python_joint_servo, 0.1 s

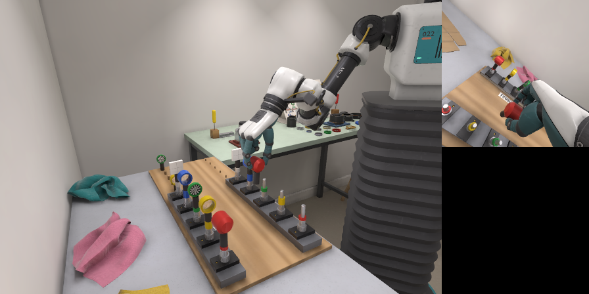R joints 21 27 98 6 -88 35, 510 -441 191, 0 0 -100, 80 -60 0, 20, tips 16 21 124, 15 69 125, 7 45 63, -10 43 56, -22 42 51. Torso joints 442. Base. Camera 1112 -273 459, -86 -39 -34, -40 92 -4
arm.servo_j([0.360, 0.479, 1.705, 0.097, -1.530, 0.619])
arm.gripper.move(0.020)
arm.move_thumb(0.016, 0.021, 0.124)
arm.move_index(0.015, 0.069, 0.125)
arm.move_middle(0.007, 0.045, 0.063)
arm.move_ring(-0.010, 0.043, 0.056)
arm.move_little(-0.022, 0.042, 0.051)
torso.move(0.442)
base.move(0.000, 0.000, 0.000)

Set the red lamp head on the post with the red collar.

arm.servo_j([0.440, 0.257, 1.668, -0.131, -1.577, 0.586])
arm.gripper.move(0.005)
arm.move_thumb(0.017, 0.037, 0.121)
arm.move_index(0.017, 0.055, 0.122)
arm.move_ring(-0.011, 0.043, 0.056)
arm.move_little(-0.021, 0.041, 0.051)
